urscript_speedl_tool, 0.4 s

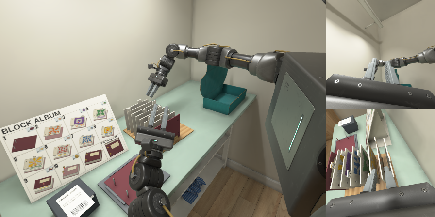R -97 429 920, -51 70 -49, -69 0 73, 22. L -22 283 493, 21 -59 77, 96 26 -6, 24. Base. Camera 620, -2 50 87, 100 5 0

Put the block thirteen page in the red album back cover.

speedl(in_tool([0.000, 0.000, 0.000, 0.00, 0.00, 0.00]), a=5) # right
rq_move(205) # right
speedl(in_tool([-0.005, -0.015, -0.004, 0.04, 0.02, -0.09]), a=5) # left
rq_move(199) # left
set_base([0.000, 0.000, 0.000])
